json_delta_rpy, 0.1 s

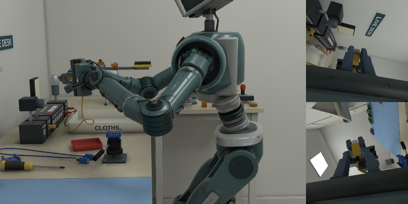R 517 166 266, -9 100 -3, -5 -3 -100, 32. L 530 192 265, 83 -55 -5, 4 -2 100, 16. Base. Camera -89 1674 466, 19 -96 -18, -98 -19 -2

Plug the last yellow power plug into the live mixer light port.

{"right": {"position": {"x": 0.1, "y": 0.0, "z": 0.0}, "rotation": {"roll": 0.0, "pitch": 0.0, "yaw": 0.3}}, "left": {"grip": 0.00}}
